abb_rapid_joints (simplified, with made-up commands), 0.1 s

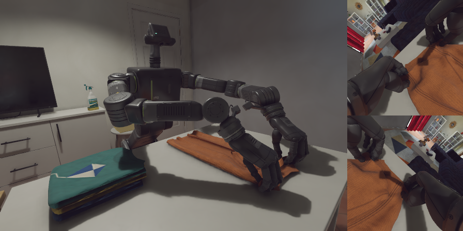R joints 84 20 -76 61 -122 53 -149, 711 -79 15, 1 9 -100, 97 25 4, 0, tips 18 46 120, 22 62 125, 4 60 124, -13 58 122, -28 60 109. L joints 87 20 -80 60 63 -52 31, 710 79 18, 0 -9 -100, -96 26 -3, 9, tips 13 -34 124, 21 -57 126, 4 -57 126, -13 -61 121, -27 -57 109. Torso joints 178. Base. Camera 887 -468 293, -80 55 -22, 58 81 -7
T_ROB_R: MoveAbsJ [84.3,19.6,-76.0,60.8,-121.6,53.3,-148.6], v10, fine, tool0;
T_ROB_R: g_MoveTo 0.3;
T_ROB_R: Set_thumb [17.9,45.7,119.6];
T_ROB_R: Set_index [21.6,61.5,125.0];
T_ROB_R: Set_middle [4.1,60.5,123.9];
T_ROB_R: Set_ring [-12.9,58.1,122.0];
T_ROB_R: Set_little [-27.9,59.6,109.0];
T_ROB_L: MoveAbsJ [86.9,19.8,-80.4,60.4,62.5,-52.0,31.0], v10, fine, tool0;
T_ROB_L: g_MoveTo 8.6;
T_ROB_L: Set_thumb [13.1,-33.8,123.9];
T_ROB_L: Set_index [20.7,-57.3,125.7];
T_ROB_L: Set_middle [4.2,-57.4,126.0];
T_ROB_L: Set_ring [-12.6,-61.3,121.4];
T_ROB_L: Set_little [-27.4,-57.3,109.1];
Set_torso [178.0];
Set_base [0.0,0.0,0.0];

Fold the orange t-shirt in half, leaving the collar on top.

T_ROB_R: MoveAbsJ [84.0,19.8,-76.3,61.4,-121.8,53.6,-148.1], v60, fine, tool0;
T_ROB_R: g_MoveTo 0.0;
T_ROB_R: Set_thumb [19.8,68.8,106.5];
T_ROB_R: Set_index [19.6,39.6,116.9];
T_ROB_R: Set_middle [4.4,51.4,120.5];
T_ROB_R: Set_ring [-12.9,55.7,121.9];
T_ROB_R: Set_little [-27.0,58.7,109.0];
T_ROB_L: MoveAbsJ [86.5,20.2,-80.6,61.4,62.0,-51.9,32.0], v60, fine, tool0;
T_ROB_L: g_MoveTo 0.0;
T_ROB_L: Set_thumb [14.9,-36.6,125.0];
T_ROB_L: Set_index [20.7,-51.3,125.7];
T_ROB_L: Set_middle [4.2,-51.4,126.0];
T_ROB_L: Set_ring [-12.6,-56.3,121.4];
T_ROB_L: Set_little [-27.4,-52.3,109.1];
Set_base [-0.2,0.0,0.0];
